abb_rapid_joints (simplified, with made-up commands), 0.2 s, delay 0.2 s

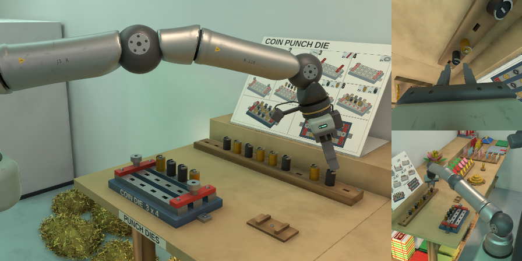R joints 30 75 -19 30 13 56 15, 692 -487 79, 22 -30 -93, 80 60 0, 30. Torso joints 474. Base. Camera -116 -861 405, 67 69 -29, 72 -69 1
MoveAbsJ [30.2,74.6,-19.5,29.8,13.4,56.1,15.4], v10, fine, tool0;
g_MoveTo 29.8;
Set_torso [474.1];
Set_base [0.0,0.0,0.0];

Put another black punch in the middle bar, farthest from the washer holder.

MoveAbsJ [30.2,76.2,-19.3,30.2,13.4,54.0,15.5], v80, fine, tool0;
